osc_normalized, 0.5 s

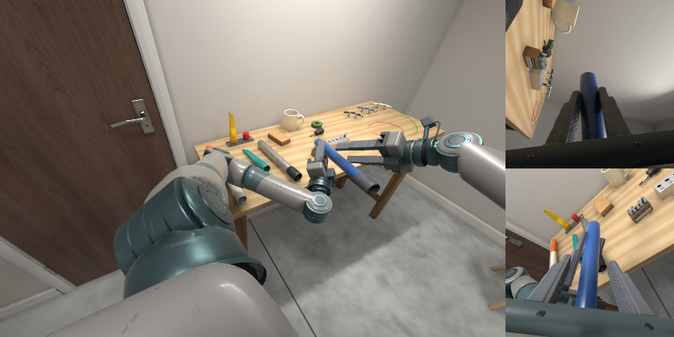R 592 417 1012, -22 84 -49, 64 -25 -73, 62. L 589 509 976, 68 72 13, -40 22 89, 31. Camera 93 79 1396, 34 68 -65, 90 -44 0

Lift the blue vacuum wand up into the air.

[-0.071, 0.025, -0.067, 0.000, 0.000, 0.000, 0.03, 0.000, 0.000, 0.000, 0.000, 0.000, 0.000, 1.00]
